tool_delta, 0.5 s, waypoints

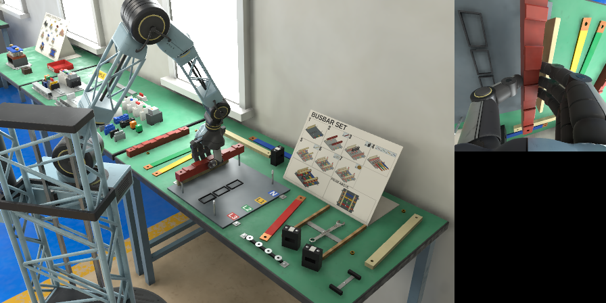R -116 961 1626, -18 96 23, -62 -29 72, 25, tips 0 -26 175, 30 23 177, 0 23 177, -30 23 177. Base. Camera 1066, -2 49 87, 100 4 0

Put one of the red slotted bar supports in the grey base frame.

R500498505500499500485t500521491i500489496m500489496r500488496
